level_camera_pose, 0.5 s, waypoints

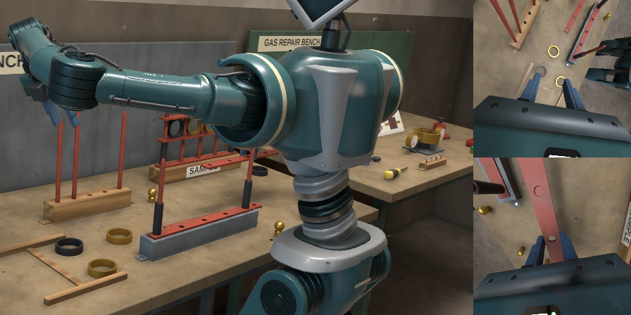R 98 537 1820, 1 100 1, -73 0 68, 30. L -334 377 1385, 32 89 32, 87 -14 -47, 44. Base. Camera 700, 3 29 96, 99 -12 0
R525634705501600501427500568030 L416594596532589532587486453044 B500500500

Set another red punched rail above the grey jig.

R508611666501600500426500568000 L416594596532589533587486453044
